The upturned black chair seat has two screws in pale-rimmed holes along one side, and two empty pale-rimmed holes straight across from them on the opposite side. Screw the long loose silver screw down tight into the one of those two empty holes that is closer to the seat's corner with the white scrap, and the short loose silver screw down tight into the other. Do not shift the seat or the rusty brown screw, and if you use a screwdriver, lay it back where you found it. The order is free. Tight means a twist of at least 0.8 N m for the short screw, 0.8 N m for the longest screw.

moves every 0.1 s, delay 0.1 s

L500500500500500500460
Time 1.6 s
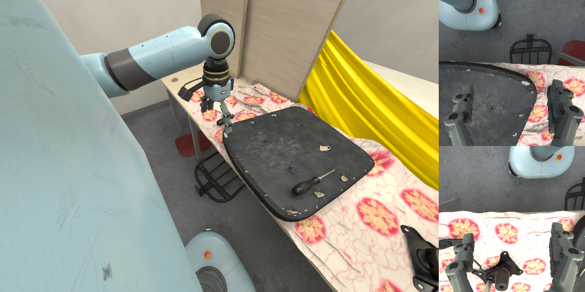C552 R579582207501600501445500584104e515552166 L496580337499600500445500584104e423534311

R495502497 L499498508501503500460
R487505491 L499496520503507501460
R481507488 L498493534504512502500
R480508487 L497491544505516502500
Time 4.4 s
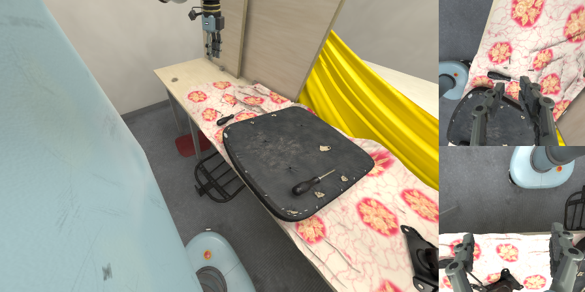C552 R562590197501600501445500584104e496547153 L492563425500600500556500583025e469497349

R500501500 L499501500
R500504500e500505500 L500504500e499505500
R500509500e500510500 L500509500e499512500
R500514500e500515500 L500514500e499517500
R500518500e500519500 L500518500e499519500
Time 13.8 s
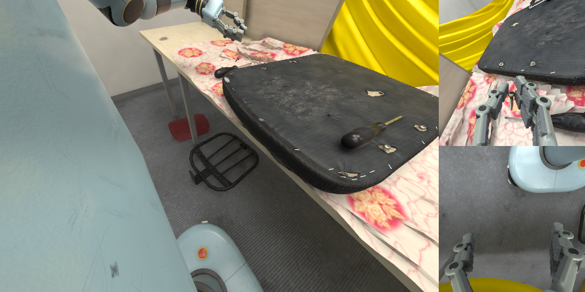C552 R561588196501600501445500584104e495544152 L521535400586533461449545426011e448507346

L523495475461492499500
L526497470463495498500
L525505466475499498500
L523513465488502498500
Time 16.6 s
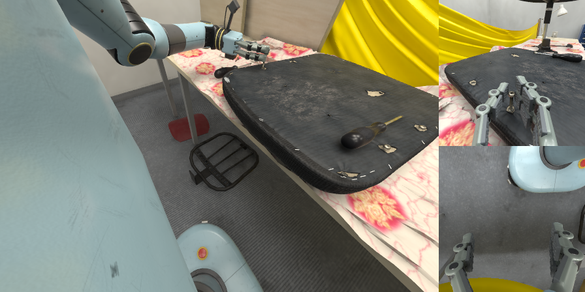C552 R561588196501600501445500584104e494544152 L537544380589509455454501411011e450521337

hold
L501501499
hold
L501501500
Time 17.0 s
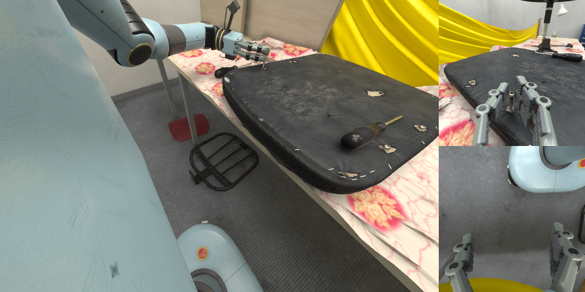C552 R561588196501600501445500584104e494544152 L537544379589509455454501411011e450521336

hold
hold
L500501499
hold
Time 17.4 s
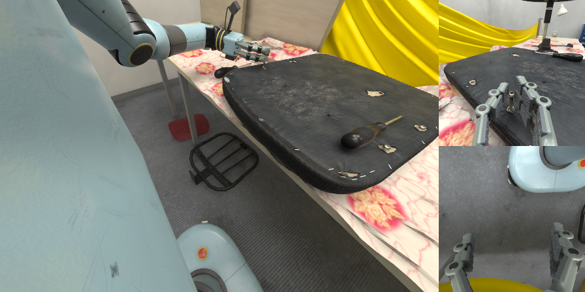C552 R561588196501600501445500584104e495544152 L537545379589509455454501411011e451521336

L501501499
hold
hold
L500501500
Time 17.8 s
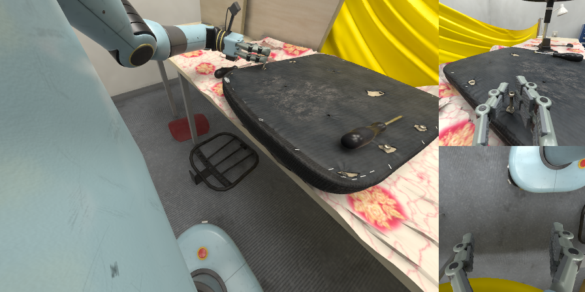C552 R561588196501600501445500584104e495544152 L538545379589509455454501411011e451522336

hold
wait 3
L500501500500502501500
L500501500500507501500
L501500500500512500500
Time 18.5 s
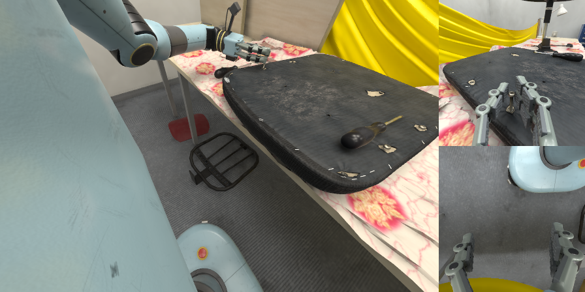C552 R561588196501600501445500584104e495544152 L538545379588509453453501412011e455520338

L501500500500514500500
L501500500500512501500
L501498498500508501500
hold
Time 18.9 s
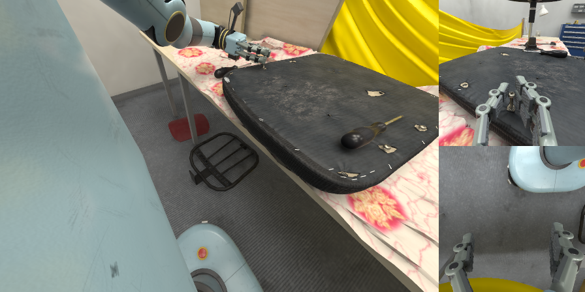C552 R561588196501600501445500584104e494544152 L537546380580509440440501420010e471511343

hold
hold
hold
L500499500500500500512e505493503
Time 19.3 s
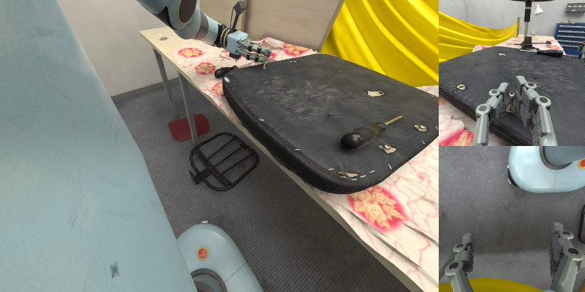C552 R561588196501600501445500584104e494544152 L538545379578509438437501422010e475506345

hold
hold
hold
hold
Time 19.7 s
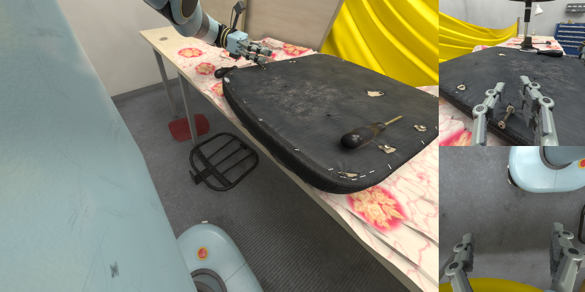C552 R561589196501600501445500584104e495544152 L538545379578509438437501422022e476505346

hold
hold
hold
L500500501501500500500e494507497
L500499501501499500500e487516494
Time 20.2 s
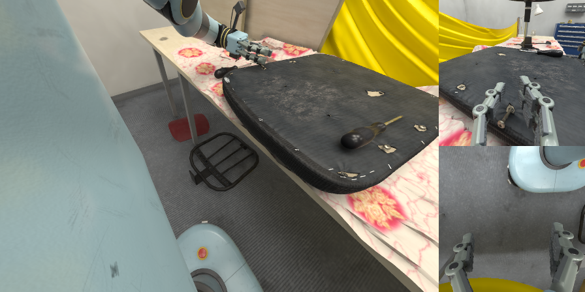C552 R561588196501600501445500584104e495544152 L538545379578509438437501422022e475506345

L499498502502498501500
L499494500503497502500
L500490498505500506500
L499487498506504511500
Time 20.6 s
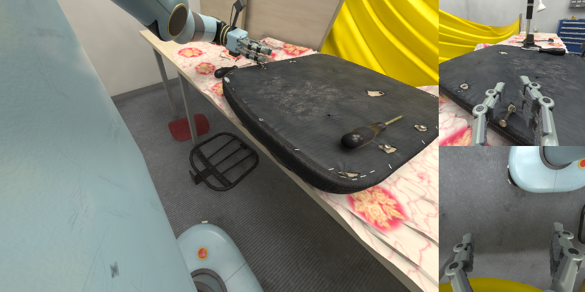C552 R561588196501600501445500584104e495544152 L538544380578515440439502421022e465514342

L499488498507507517500
L499491497508509523500
L499493498510506526500
L500496499512501527500
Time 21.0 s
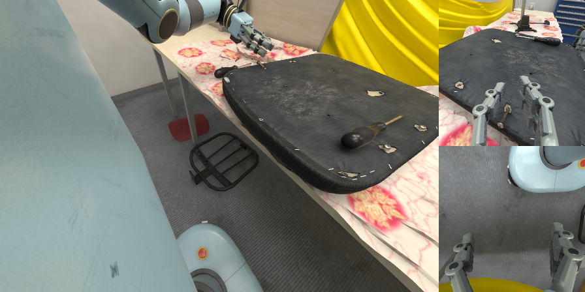C552 R561588196501600501445500584104e495544152 L537539379564542435432492427022e466511344

L500498499514495526500
L500498499515490524500
L500498499516486522500
L501498499517483520500
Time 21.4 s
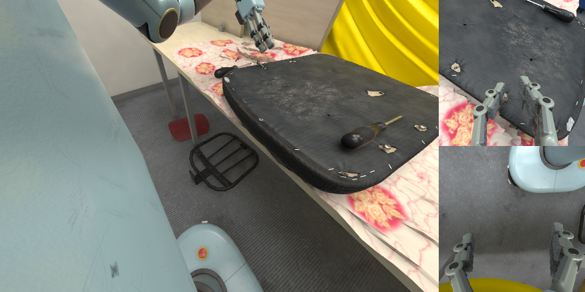C552 R561588196501600501445500584104e495544152 L537539378547575454444485419022e463513343

L501499500517480517500
L501499500518478514500
L501499500518475511500
L501499500517473509500
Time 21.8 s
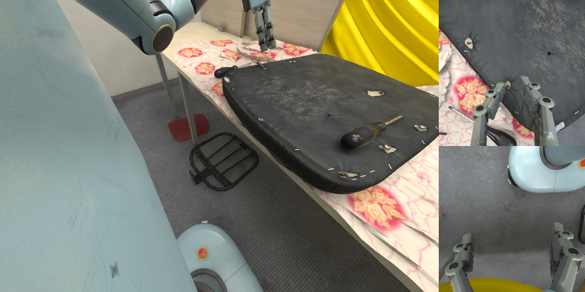C552 R561588196501600501445500584104e495544152 L538538378534593489474499403022e462519338

L501499501517472507500
L501499501516473505500
L500499500513478503500
L500499500509484502500
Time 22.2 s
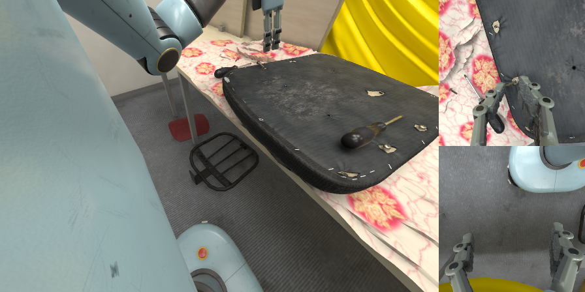C552 R561588196501600501445500584104e494544152 L538538379523594524512522403022e467527330

L500500500504492501500
hold
L499500500500500500500
hold
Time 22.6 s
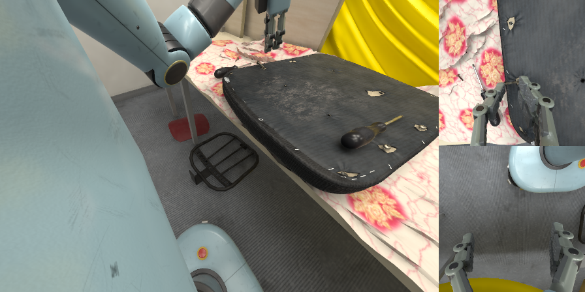C552 R561588196501600501445500584104e495544152 L538538379519593532522528406022e469529328

R500499500 L500499499
R500494500e500495500 L501494499e502495499
R500486500e500487500 L500485500e502486498
R500478500e500481500 L500477500e501479499
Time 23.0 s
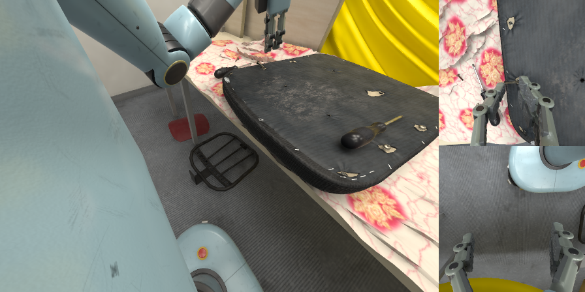C552 R561588196501600501445500584104e495544152 L538538379519593532522528406022e469529328

R500475500e501480500 L500474500e502477499
R500475500e501480500 L500475500e502477499
R500478500e500480500 L500478500e501478498
R500484499e499479499 L499485500e499481496
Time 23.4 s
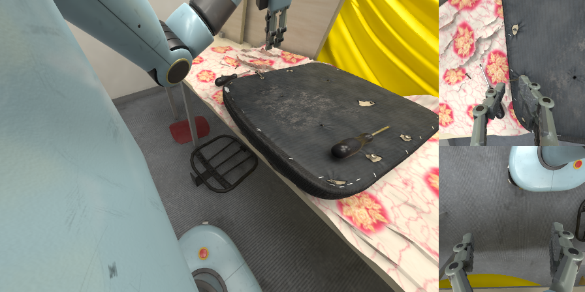C552 R562587196501600501445500584104e495544152 L539536379520593532522528406022e470527328

R499493499e499486499 Le498489496
hold
hold
hold
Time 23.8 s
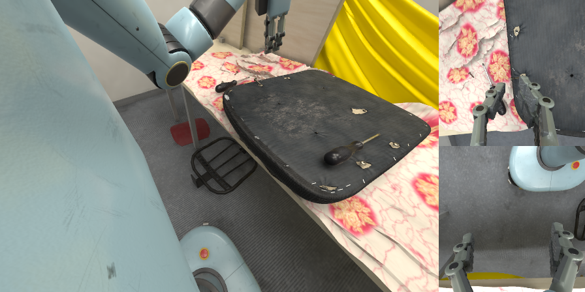C552 R562589196501600501445500584104e495545152 L539539379519593532522528406022e470529327

R500499500
L500500500500499500500
L500508500496497502500
L501518500491494504500
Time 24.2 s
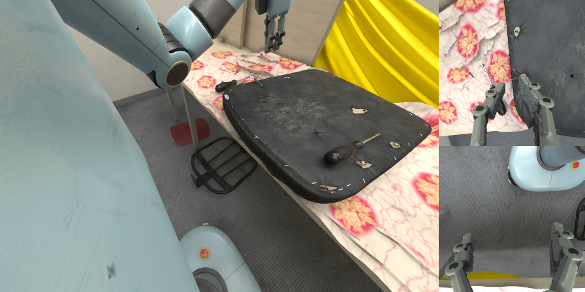C552 R562589196501600501445500584104e495545152 L539539379519593532523528407022e470529327

L501526500487491506500
L500530500485489507500
L500530500485489507500
L500527500486490506500
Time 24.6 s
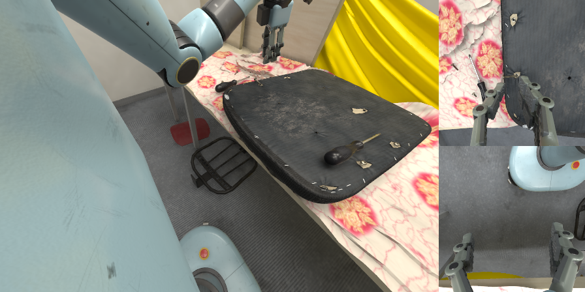C552 R562589196501600501445500584104e495545152 L539551379507599514534511407022e478527327

L500520499489492504500
L500513499493494503500
L500506500
hold
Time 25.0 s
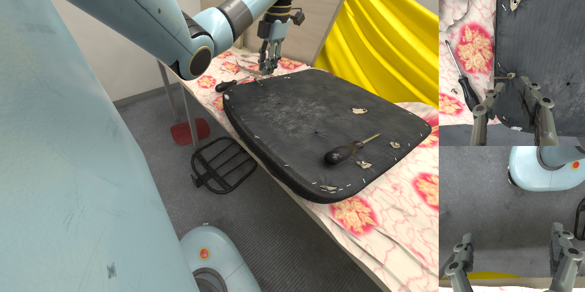C552 R562589196501600501445500584104e495545152 L539559379500600500544500410022e482524328

L500499500
hold
hold
hold
L499500501500512500500
